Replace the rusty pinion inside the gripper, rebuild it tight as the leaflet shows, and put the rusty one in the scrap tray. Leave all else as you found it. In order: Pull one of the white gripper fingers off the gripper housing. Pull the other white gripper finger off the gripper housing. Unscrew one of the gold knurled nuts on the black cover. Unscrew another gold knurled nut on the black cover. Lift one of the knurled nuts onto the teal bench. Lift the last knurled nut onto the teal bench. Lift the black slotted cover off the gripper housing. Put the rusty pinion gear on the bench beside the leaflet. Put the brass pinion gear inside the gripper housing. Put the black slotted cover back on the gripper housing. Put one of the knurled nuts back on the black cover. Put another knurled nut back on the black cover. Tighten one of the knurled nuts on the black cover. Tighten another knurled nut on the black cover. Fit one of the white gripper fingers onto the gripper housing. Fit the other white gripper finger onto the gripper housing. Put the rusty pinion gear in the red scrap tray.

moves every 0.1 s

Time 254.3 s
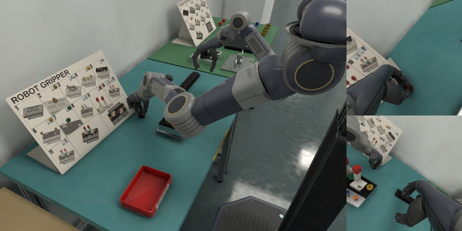C538 R532631498496600491411500545050t515514625i523579626m507580625r490540566l479539559e606634465 L464671471500600500569500428008t515465624i524442626m506441625r490459559l479461553e507603378

L501485499
L501470498
L502462489500499500500r500499498l500499499
L503463478500497500500t501491497i499506498m500504499e492493475
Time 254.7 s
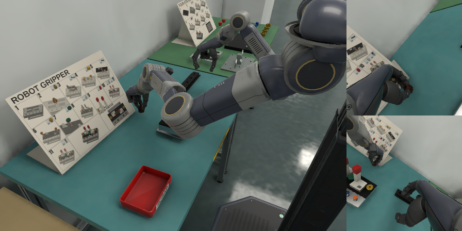C538 R532631498496600491411500545050t515514625i523579626m507580625r490540566l479539559e606634465 L464660469500600500570500428008t515465624i524441626m506441625r490459557l479460552e505601374

L505477464500495501500t502490497l500499499e497500465
L507493453500494500500t502489496i499507497m500505498r499498499
L508501449500494500500l500499500
L507502449500494500500
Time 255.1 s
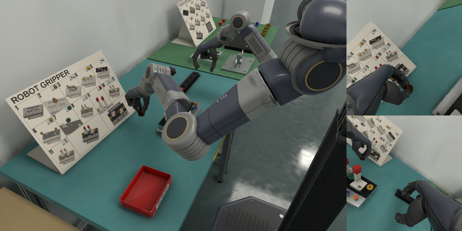C538 R532631498496600491411500545050t515514625i523579626m507580625r490540566l479539559e606634465 L467654451499600501575502434007t516464624i524442625m506442625r490457556l478459551e507605356

L508502449499494500500e520512459
L508502449499494500500e522510460
L508503449500494500500e526510461
L507503449500493500500e530509463
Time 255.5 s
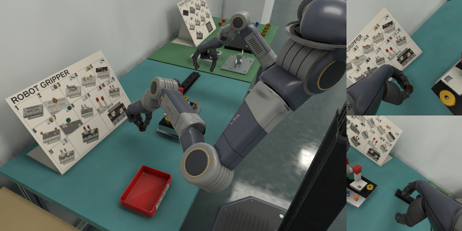C538 R532631498496600491411500545050t515514625i523579626m507580625r490540566l479539559e606634465 L470655428498600501581502442007t516464624i524442625m506442625r490457556l478458551e518610338

L507502449500493500500e532507465
L508502449500494500500e533504467
L508502449499494500500
L508502450499494500500
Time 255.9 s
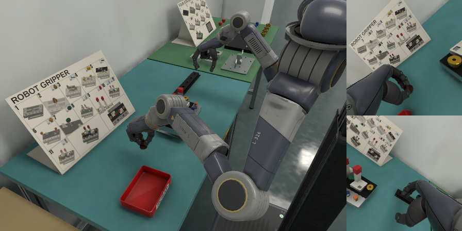C538 R532631498496600491411500545050t515514625i523579626m507580625r490540566l479539559e606634466 L473656406497600501587503450007t516464624i524442625m506442625r490457556l478458551e534613323

L508502450500494500500
L508502449500494499500e535490472
L507502450500494499500e533486473
L507502452500494500500e528479473
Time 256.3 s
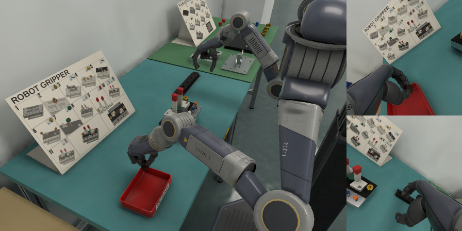C538 R532631498496600491411500545050t515514625i523579626m507580625r490540566l479539559e606634466 L476657384497600501591503459007t516464624i524442625m506442625r490457556l478458551e550609310

L506501461500495500500e517474474
L505500472500496500500e508475480
L503500485e503485489
Le500495497
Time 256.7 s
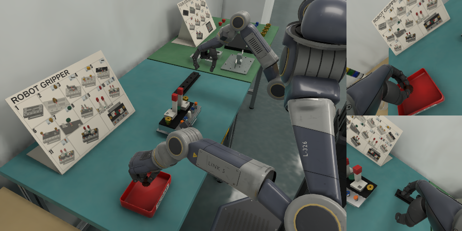C538 R532631498496600491411500545050t515514625i523579626m507580625r490540566l479539559e606634466 L478658371497600502593504464007t516464624i524442625m506442625r490457556l478458551e556600302

hold
hold
hold
hold
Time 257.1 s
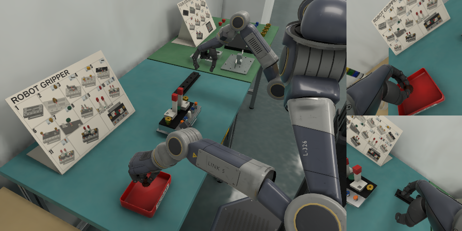C538 R532631498496600491411500545050t515514625i523579626m507580625r490540566l479539559e606634465 L478658371497600501593503464007t516464624i524442625m506442625r490457556l478458551e556600302

L499510503e493499500
L497520505e488500502
L497522503e492504504
L499519501e499507505
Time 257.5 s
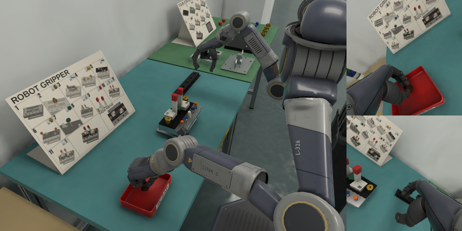C538 R532631498496600491411500545050t515514625i523579626m507580625r490540566l479539559e606634466 L476666372497600501593503464007t516464624i524442625m506442625r490457556l478458551e553600303

L501517501e502508505
L502514500e502508505
L502509500e501505503
Le500502501
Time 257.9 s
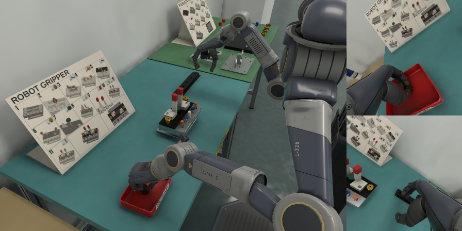C538 R533631498496600491411500545050t515514625i523579626m507580625r490540566l479539559e606634466 L476670372496600502593504464007t516465624i524442625m506442624r490457556l478458551e554603304

hold
hold
L500500500500500500500
hold
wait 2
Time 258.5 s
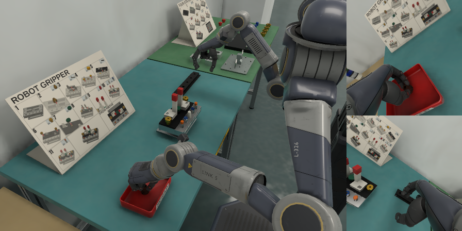C538 R532631498496600491411500545050t515514625i523579626m507580625r490540566l479539559e606634466 L476670372496600502593504464007t516465624i524443625m506443624r490457556l478458551e553603304

L501499500
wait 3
Li499505499
L502501500t500495498i499502499m500502499
L502503499t500501500i500500499m500500499
L503504499t500502500i500499500m500498500
